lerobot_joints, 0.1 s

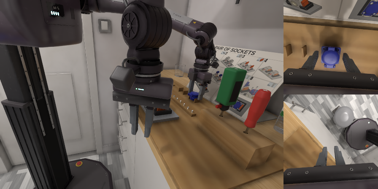R joints 104 47 -116 106 -73 5 60, 467 -223 116, 1 0 -100, -100 5 -1, 19. L joints 88 8 -128 34 -64 30 -28, 653 209 45, 0 0 -100, 49 -87 0, 66. Torso joints 838. Base. Camera 512 -476 317, -17 90 -41, 98 21 5
{"right_j1.pos": 104.4, "right_j2.pos": 47.1, "right_j3.pos": -115.9, "right_j4.pos": 105.8, "right_j5.pos": -72.6, "right_j6.pos": 4.7, "right_j7.pos": 60.3, "right_grip.pos": 17, "left_j1.pos": 88.3, "left_j2.pos": 8.4, "left_j3.pos": -128.1, "left_j4.pos": 34.0, "left_j5.pos": -64.4, "left_j6.pos": 29.7, "left_j7.pos": -27.6, "left_grip.pos": 60, "t1.pos": 837.7, "forward.pos": 0.0, "left.pos": 0.0, "turn_left.pos": 0.0}

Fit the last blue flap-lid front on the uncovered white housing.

{"right_j1.pos": 104.4, "right_j2.pos": 47.1, "right_j3.pos": -115.9, "right_j4.pos": 105.7, "right_j5.pos": -72.6, "right_j6.pos": 4.7, "right_j7.pos": 60.2, "right_grip.pos": 17, "left_j1.pos": 88.3, "left_j2.pos": 8.4, "left_j3.pos": -128.1, "left_j4.pos": 34.0, "left_j5.pos": -64.4, "left_j6.pos": 29.7, "left_j7.pos": -27.6, "left_grip.pos": 42, "t1.pos": 837.7, "forward.pos": -0.1, "left.pos": 0.0, "turn_left.pos": 0.0}
